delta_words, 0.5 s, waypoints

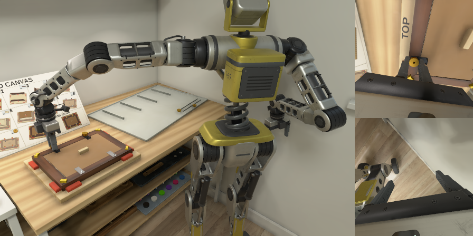R 535 652 1073, 20 98 3, 93 -20 31, 110. L -484 572 828, 0 100 0, 70 0 -71, 24. Base. Camera 637, 2 46 89, 100 -4 0

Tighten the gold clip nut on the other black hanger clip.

R right 0 L right 1 down 1 cw 65 close 23 B500500500
